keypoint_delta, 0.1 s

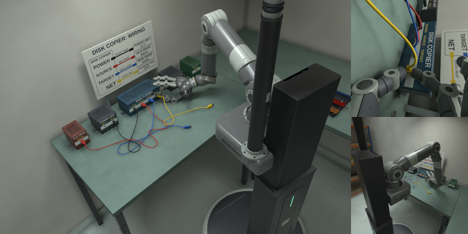R -165 1030 1343, -95 32 -6, -32 -94 9, 7, tips 0 -18 175, 30 96 175, 0 12 177, -30 96 175. Base. Camera 1082, -6 67 74, 100 9 0

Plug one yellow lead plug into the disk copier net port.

R496501503500499499503512498t500509496i500498501m500486495r500499500 B500500500
